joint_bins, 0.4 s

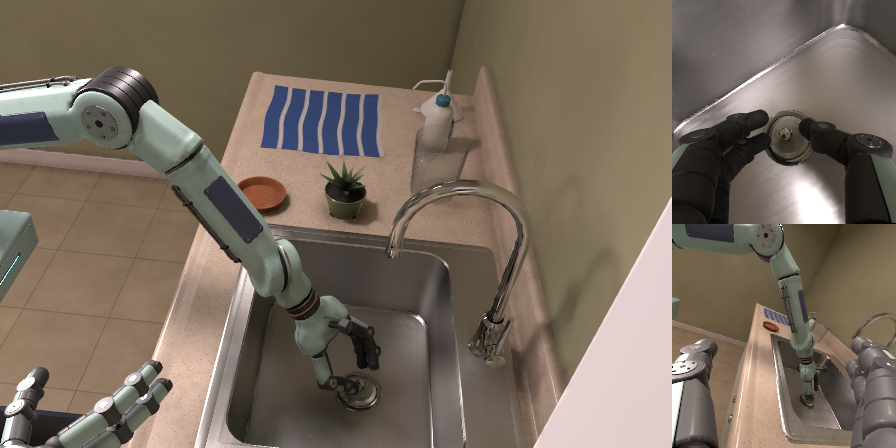R joints 41 25 10 117 30 95 -107, 499 -213 375, 20 98 -7, 92 -16 37, 152, tips 0 -92 177, 15 90 178, -15 90 178. L joints -19 69 -19 77 149 -2 -77, 847 67 67, 60 -12 -79, -43 -88 -19, 34, tips 0 29 177, 15 -27 178, -15 -27 178. Torso joints 523. Camera 774 -651 1055, 0 75 -66, 99 7 8

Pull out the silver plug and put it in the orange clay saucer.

128 128 128 128 128 128 128 255 128 128 128 128 128 128 128 128 128 132 139 128 118 125 131 130 53 128 126 128 128 129 128 128 129 128 128
